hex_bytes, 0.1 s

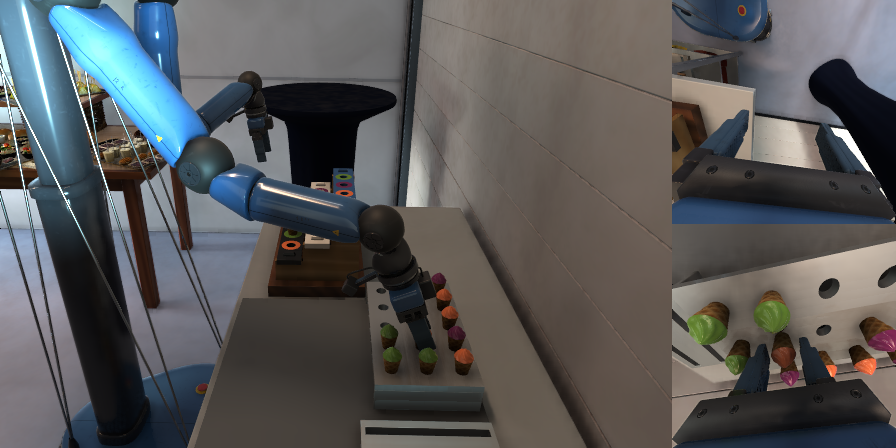R 162 545 686, 39 92 0, 1 0 100, 43. L -227 490 1535, 15 99 0, 2 -1 100, 94. Base. Camera 638, 1 44 90, 100 -1 0

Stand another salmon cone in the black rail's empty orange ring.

800800800800800800A6C800800800800800800000800800800
